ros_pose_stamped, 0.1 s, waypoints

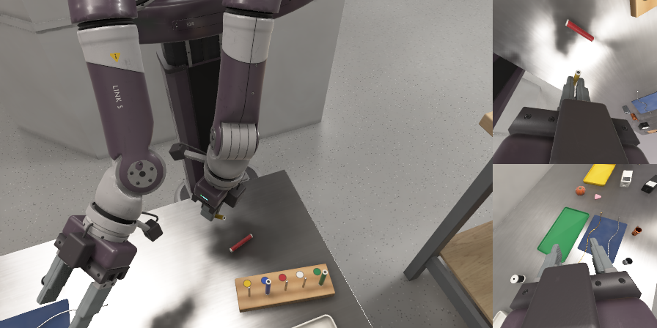R 534 -428 183, 41 -71 -58, -86 -51 1, 57. L 397 -171 66, -12 -22 -97, 56 -82 12, 8. Camera 797 -262 712, -58 25 -78, 40 91 -1
right_pose: {position: {x: 0.5342, y: -0.4277, z: 0.1825}, orientation: {x: 0.773, y: -0.440, z: 0.394, w: 0.232}}
right_gripper: {position: 0.0568}
left_pose: {position: {x: 0.3965, y: -0.1713, z: 0.0660}, orientation: {x: 0.950, y: 0.285, z: -0.088, w: 0.089}}
left_gripper: {position: 0.0080}

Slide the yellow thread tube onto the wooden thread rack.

right_pose: {position: {x: 0.5337, y: -0.4280, z: 0.1831}, orientation: {x: 0.773, y: -0.440, z: 0.396, w: 0.228}}
left_pose: {position: {x: 0.4705, y: -0.1275, z: 0.0960}, orientation: {x: 0.973, y: 0.194, z: 0.110, w: 0.058}}
left_gripper: {position: 0.0003}
